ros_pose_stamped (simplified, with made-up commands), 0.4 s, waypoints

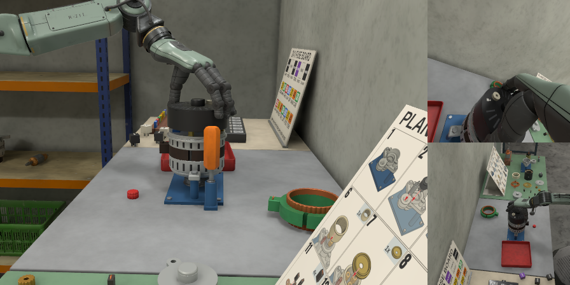R 611 -170 171, 8 -13 -99, 52 -84 15, 115, tips 20 -11 147, 29 132 146, 5 131 148, -17 128 145. Base. Camera 237 -950 323, 45 86 -25, 89 -46 2
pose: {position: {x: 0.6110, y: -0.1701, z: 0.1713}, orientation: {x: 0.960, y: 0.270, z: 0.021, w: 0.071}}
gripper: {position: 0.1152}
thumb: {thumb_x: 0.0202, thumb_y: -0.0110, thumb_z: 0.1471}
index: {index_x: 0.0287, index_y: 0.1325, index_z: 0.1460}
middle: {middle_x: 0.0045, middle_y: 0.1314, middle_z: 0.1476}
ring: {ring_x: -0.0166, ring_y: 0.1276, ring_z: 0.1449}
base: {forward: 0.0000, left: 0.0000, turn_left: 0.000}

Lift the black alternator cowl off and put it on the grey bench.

pose: {position: {x: 0.6109, y: -0.1712, z: 0.2042}, orientation: {x: 0.960, y: 0.268, z: 0.021, w: 0.072}}
gripper: {position: 0.1093}
thumb: {thumb_x: 0.0160, thumb_y: 0.0205, thumb_z: 0.1491}
index: {index_x: 0.0257, index_y: 0.0995, index_z: 0.1530}
middle: {middle_x: 0.0056, middle_y: 0.1151, middle_z: 0.1489}
ring: {ring_x: -0.0136, ring_y: 0.1176, ring_z: 0.1469}
